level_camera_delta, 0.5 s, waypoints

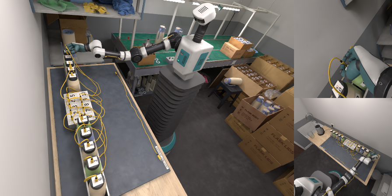R -467 632 1009, -60 33 -73, -77 2 64, 0, tips 17 36 106, 18 58 108, 6 45 63, -10 43 56, -22 42 51. Base. Camera 870, 15 68 71, 98 -21 0

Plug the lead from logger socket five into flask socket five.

R500504500500500500500t501506497i501493497m500499500r500500500l501498502 B499500499
